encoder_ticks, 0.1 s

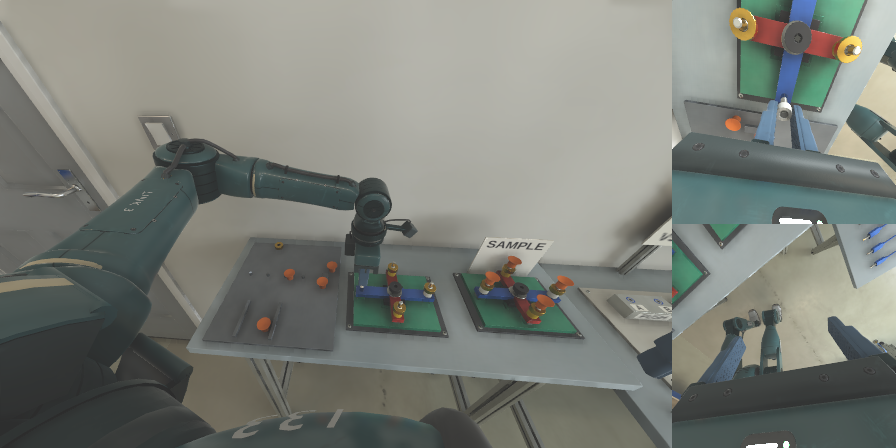R joints 109 71 -84 126 -71 105 -121, 331 -280 258, 0 0 -100, 0 -100 0, 110. L joints 94 34 -102 102 91 -80 -4, 446 122 93, 0 0 -100, -95 -32 0, 19. Torso joints 416. Base. Camera 108 36 508, 72 33 -61, 42 -91 0
3287,2853,1088,3485,1245,3242,666,110,3116,2438,885,3214,3084,1141,2005,19,416,0,0,2048

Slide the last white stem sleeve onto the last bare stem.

3288,2853,1088,3485,1245,3242,666,110,3086,2433,873,3206,3053,1165,2007,0,416,0,0,2048
